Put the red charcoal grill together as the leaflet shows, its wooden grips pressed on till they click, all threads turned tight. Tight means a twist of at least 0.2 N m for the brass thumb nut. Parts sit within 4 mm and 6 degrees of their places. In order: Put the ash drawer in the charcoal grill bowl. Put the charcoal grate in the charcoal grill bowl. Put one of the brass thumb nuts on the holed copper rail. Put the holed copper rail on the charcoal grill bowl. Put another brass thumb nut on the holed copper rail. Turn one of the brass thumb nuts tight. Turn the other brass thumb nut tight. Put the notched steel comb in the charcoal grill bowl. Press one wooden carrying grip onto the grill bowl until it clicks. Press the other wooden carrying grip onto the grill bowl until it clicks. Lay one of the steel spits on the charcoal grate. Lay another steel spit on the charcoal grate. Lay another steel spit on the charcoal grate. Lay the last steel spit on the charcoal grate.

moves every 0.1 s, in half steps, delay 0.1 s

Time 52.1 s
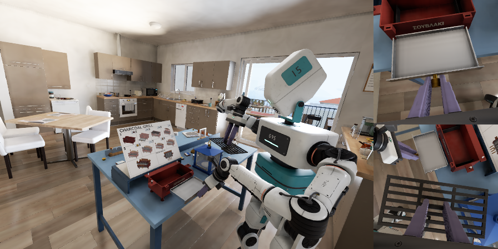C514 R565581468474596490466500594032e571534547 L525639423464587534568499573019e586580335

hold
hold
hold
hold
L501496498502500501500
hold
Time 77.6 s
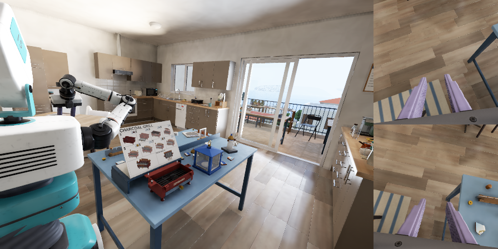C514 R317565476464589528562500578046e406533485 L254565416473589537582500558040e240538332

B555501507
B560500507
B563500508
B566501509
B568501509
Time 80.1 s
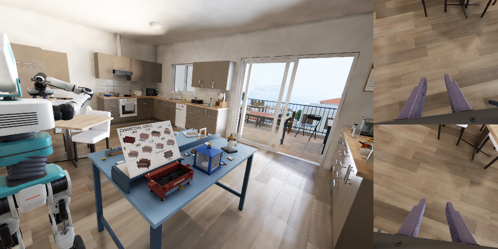C514 R202565563461589524552500585046e289533582 L147565496469589534574500567040e143538410

B515500487
B522500482
B528499476
B534499471
R501500503 B539499466
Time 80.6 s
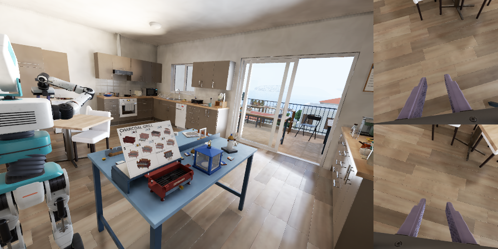C514 R201565574463589527558500581046e289533586 L142565511472589536578500562040e134538423

L499502504 B544499462
B549498458
L501500503 B554497454
R501502503 B558497450
B561497447
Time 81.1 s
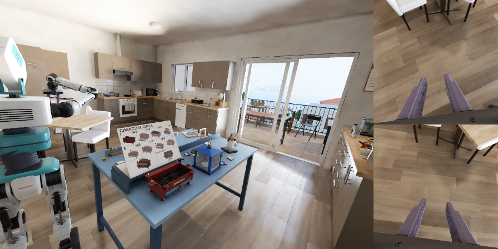C514 R203565605468589533572500570046e292533602 L133565554479589540588500547040e108538472

B564497444
B567496442
B569496440
B570496439
B571496439
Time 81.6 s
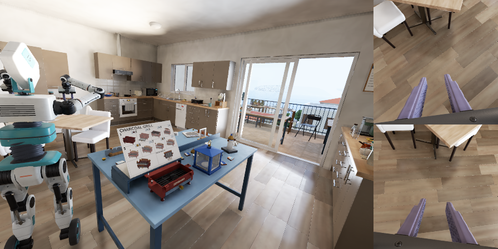C514 R212565643476589539586500552046e298533619 L133565609488589544597500526040e090538535

B571496439
B570496439
B569496440
B567496442
B565497444
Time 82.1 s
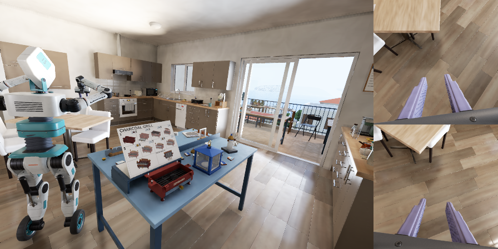C514 R229565675485589543595500532046e307533633 L144565659498589546600500505040e086538589

B562497446
B559497449
B555498452
B551498456
B546498460
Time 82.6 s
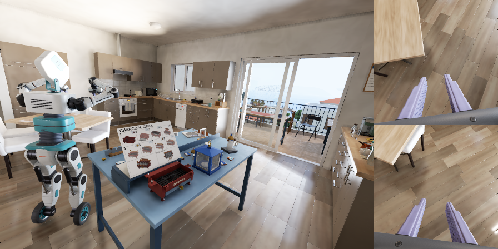C514 R252566704495589545599500511046e321533647 L166565706508589545599500483040e096538656

B540499465
B534499470
B529499475
B523500480
R498500499 L498500499 B517500485
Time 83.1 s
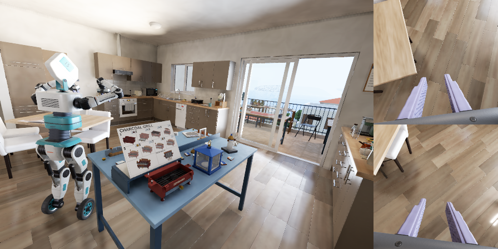C514 R266566716500589545600500501046e327533651 L180565727512589544596500473040e104538683

B510500491
R498498499
hold
L499498497
hold
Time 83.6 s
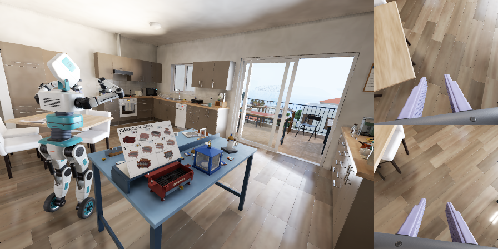C514 R268565718501589546600500498046e329533653 L183565731513589544596500471040e107538690

hold
hold
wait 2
B510500499
B525500497
B536500495
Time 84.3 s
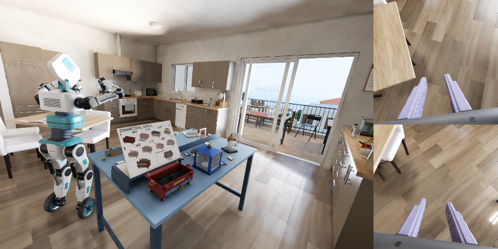C514 R268565718501589546600500498046e329533654 L183565732514589544596500471040e107538692

B538500495
B529500496
B513500498
hold
hold
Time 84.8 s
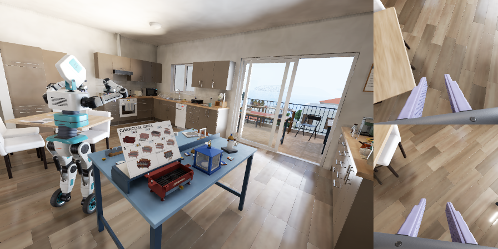C514 R273566735501589545600500497046e332533668 L187566749514589543595500469040e111538709

hold
hold
hold
hold
hold
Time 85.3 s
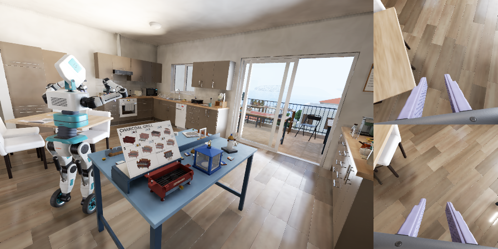C514 R273565733501589546600500497046e332533667 L187565748514589543595500469040e111538708

B502500499
B506500496
B511500493
B515500490
B519500487
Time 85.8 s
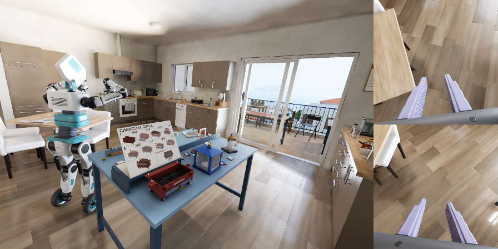C514 R275565736502589546600500495046e334533669 L190565751515589543595500468040e113538715

B523500484
B527499481
B531499479
B534499476
L502500501 B538499474
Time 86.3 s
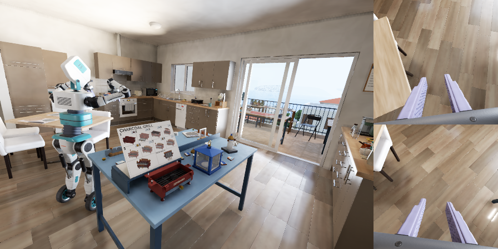C514 R284565744505589545599500489046e338533673 L200565765517589542593500462040e121538731

B542499471
B545499469
R502502501 B548499466
B552498464
B555498463
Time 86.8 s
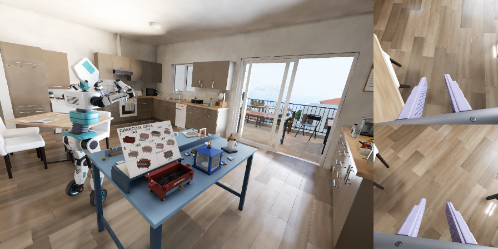C514 R303565758510589545597500478046e349533682 L222565788522589540588500452040e140538764

B557498461
B560498459
B562497457
R502500501 B564497455
B567497454
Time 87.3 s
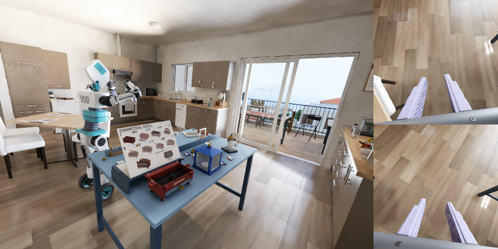C514 R331565773517589542593500463046e364533691 L255565816528589536579500439040e170538805

B569497453
B569497452
B570497451
L501500498 B572497451
B573497450
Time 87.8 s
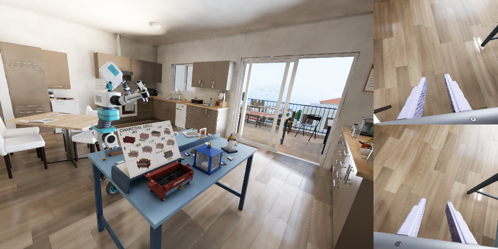C514 R366565786524589539584500446046e384533698 L300565842534589530566500425040e214538847

B573497450
B573496449
B573496449
B573497450
B573497450
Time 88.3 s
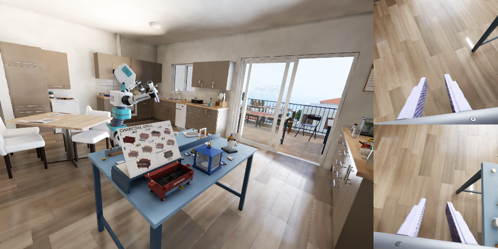C514 R410565792532589532571500429046e410533703 L357565861540589522549500413040e280538887

B572497450
B571497451
B570497452
B569497453
B567497454
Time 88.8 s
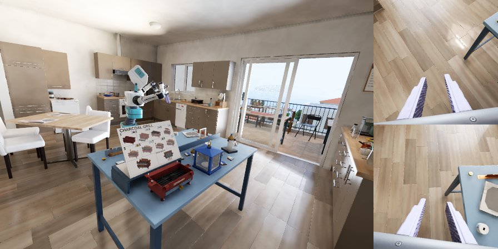C514 R445565790537589526558500418046e428533702 L405565867543589515533500406040e328538904

B565497455
B563497456
B561498458
B558498460
B555498462
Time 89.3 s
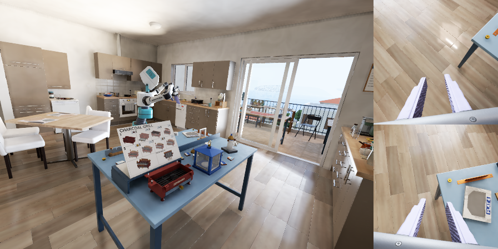C514 R479565782541589519543500410046e447533698 L453565864545589507516500401040e384538914

B552498464
B550498466
B547499468
B543499470
B539499473
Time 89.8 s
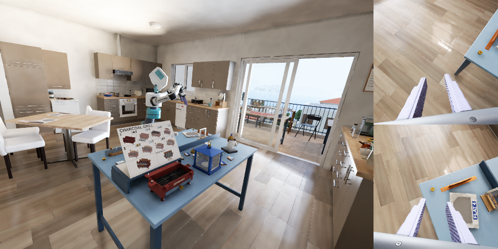C514 R506565771543589514530500405046e462533693 L491565856546589501502500400040e429538915

B535499476
B532500478
B528500480
B524500483
R499500502 L497498501 B520499487
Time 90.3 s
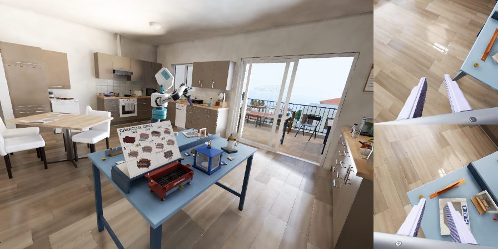C514 R522565762544589509521500402046e471533688 L516565848545589497493500400040e459538913

B516499489
B512500492
B508500495
hold
R498498499
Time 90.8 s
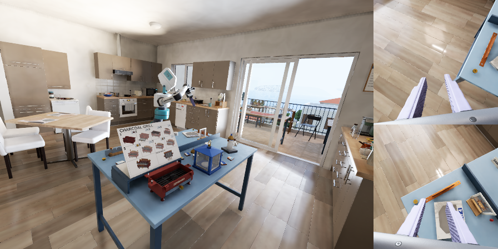C514 R529566758545589508517500401046e476533686 L526565844545589495489500401040e472538911

hold
hold
hold
hold
hold
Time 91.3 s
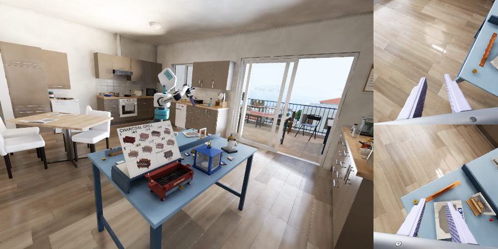C514 R529565758545589508517500401046e475533686 L525565844545589495489500401040e472538911

R476516502500498500500 L502522484501504503500
R452536503 L505548464503508508500
R435550501500496500500 L507568447504510512500
R426556502 L509580437505512515500
R435550503499496502500 L510584435505514515500
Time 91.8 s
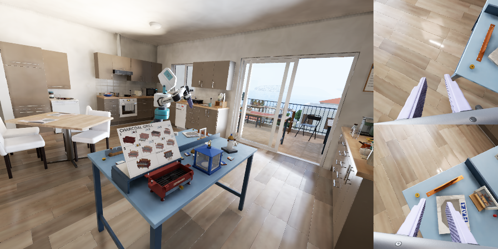C514 R517574758545589509519500402046e473535682 L527577835539592494483501402040e477541907

R452536503 L510584435504514512497
R476518502501498503500 L510586435504514512500
R494506500 L510586435505514515500
L510584433503514514500
R500500500 L510584435504514512500
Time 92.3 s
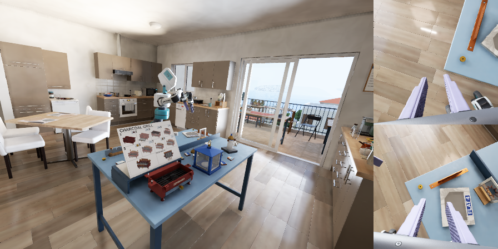C514 R509580758544589510521500402046e471538679 L530603815523597495468503405037e490552888

L509584437504514512500
L510584435503514514500
L510584435503516514500
L510582435504514512500
L509582437504514512500
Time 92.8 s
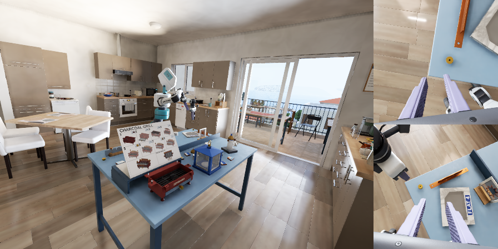C514 R509580758544589509521500402046e471538679 L532627797509600497455502411037e496562867

L510580440504514512500
L508564450503510510500
L507544466502508505500
L505522482
hold
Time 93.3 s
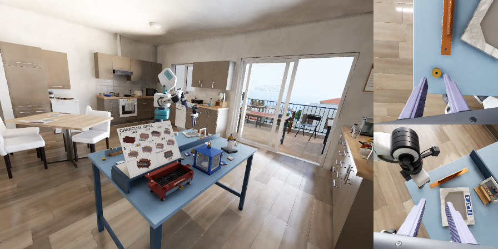C514 R509580758544589510521500402046e471538679 L534642785500600500447500415037e495569850

L500498500500500500500
hold
hold
L502518501
L502540501
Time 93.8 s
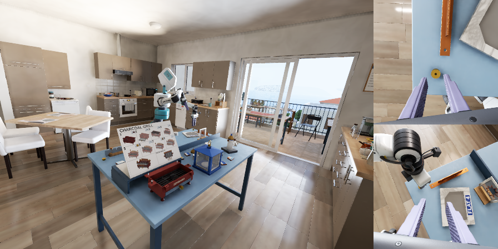C514 R509580758544589510521500402046e471538679 L534642785500600500447500415037e495569849

L500554500
L501556498
L499546497
L500532500
L500518500
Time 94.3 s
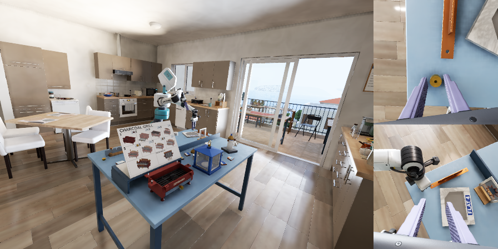C514 R509580758544589510521500402046e471538679 L534656785500600500447500415037e494576847

hold
hold
hold
L502498501500498500463
hold
L500500500
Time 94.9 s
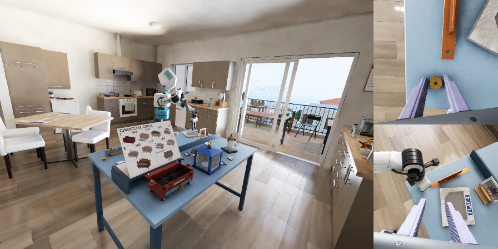C514 R509580758544589510521500402046e471538679 L534657785500600500447500415037e494577847

hold
hold
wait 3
L498476499
R502502501500502500500 L499450502
R518518498500510500500 L499426508499500497500
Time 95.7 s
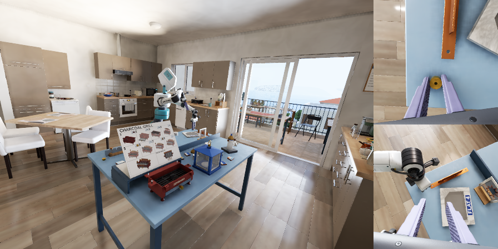C514 R509580758544589510521500402046e471538679 L534655785500600500448500415026e494576848

R539536493499518502495 L497416520498496495500
R557552490500526504500 L494426549495490490500
R566562489503532503492e525518518 L489448575494486487500
R571568488501534503500 L485460589493482485500
R573568487501534503497 L487464591493480480500
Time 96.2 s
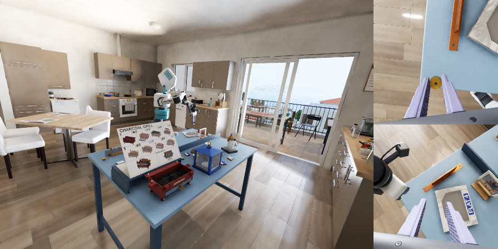C514 R520591756543590502501501400038e476542683 L533636796509600497453501412026e496566866

R573570487501536503500 L487468591493480480500
R573568487501536503497 L486468593494482483500
R573568487501536503500 L488468594494482483500
R571568487501536503497 L488466594493480480500
R571570488501534503500 L486466593493480480500
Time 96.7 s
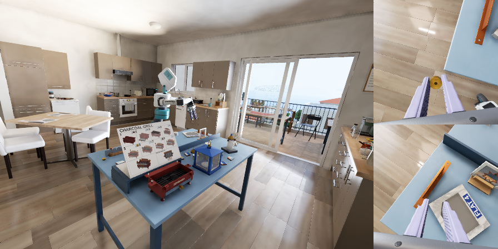C514 R542612752536592487464501407029e487551694 L529625824531595493472502404026e482562903

R573568489501534503497e531524548 L486468587494482483500
R571568488501536503500 L491476569497486486500e442490561
R568564490503534503500 L494482549497490490500e456490541
R555552491501526503500 L497492525e477496521
R537538493500518500500 Le497500503
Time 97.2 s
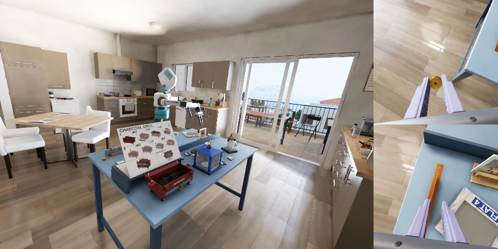C514 R560629750527594479438500421026e494557706 L526618842545589493485500401026e469560917

R520516499501510498500 L500498500
R506504500 L498498499500500500500
hold
hold
hold
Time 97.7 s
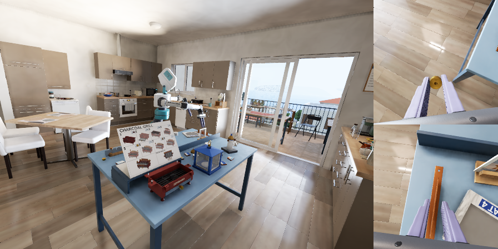C514 R565634749525594476432500427026e496561711 L525618843545589493486500401026e468560918

hold
R497526501
R495552502
R498566499
R503566497
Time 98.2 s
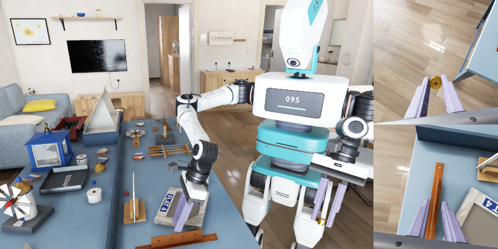C520 R489643405466594493481500598026e498565482 L587619382468589468428500569026e681562385

R491554498
R489538499
R493520498
hold
R500500500 L500500500
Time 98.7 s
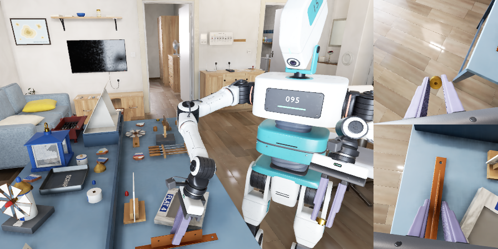C520 R487654405466594493481500598026e500571481 L587619382468589468428500569026e681562385

hold
R498500501500500500474
hold
hold
hold
hold
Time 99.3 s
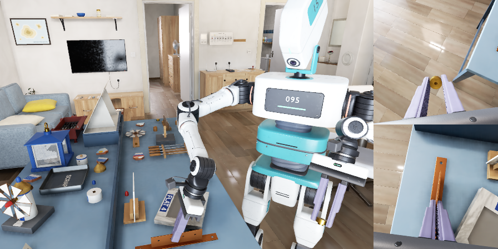C520 R487654405466594493481500598003e500571481 L587619382468589468428500569026e681562385

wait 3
R500472500 L500476500
R502442499 L500450500
R505410503500496500500 L502428499500498500500
R511396510500490500500 L504414499
R519394518500482500500 L502406499500498500500
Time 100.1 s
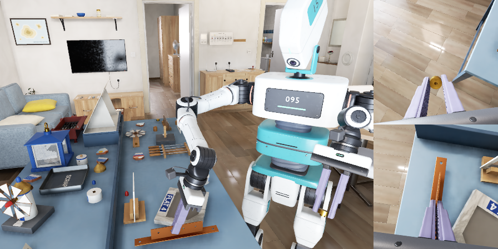C520 R487643405466594493479500598003e498566483 L587609382468589467427499569026e681558385

R532400527500472500500 L502404499e488454501
R537402532500466500500 L502404499499498498500e488452501
R540402535500464500500 L501406498e486452504
R540404535502464499500 L501408498498498501500e485460504
R540404535502464499500 L502412499498496501500e483462505
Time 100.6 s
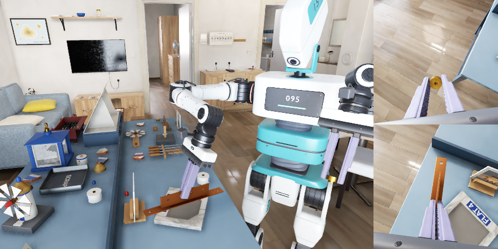C520 R495615412469594484454500589003e491552494 L588583381469589467427500568026e678545385

R542404534500464500500 L502432499e487466506
R542404534500466500500 L500452500e491476504
R542404534502464499500 L502476499
R542404532502464499500
R542404532499464498500 L500500500
